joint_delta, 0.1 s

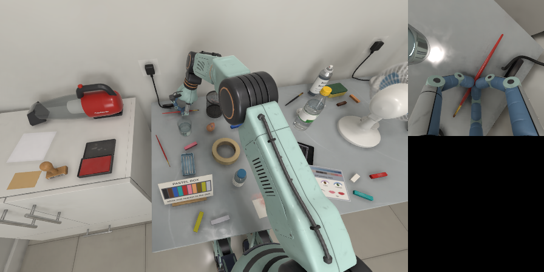R joints -10 54 51 21 65 -5, 625 205 12, -5 35 -94, 100 10 -1, 2, tips 0 -12 133, 6 5 133, -6 4 133. Torso joints 147. Base. Head -10 56. Camera 53 198 635, 55 -10 -83, -18 -98 0

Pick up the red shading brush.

R516500511556499456498t500504498i496496496m504497497 B500500500
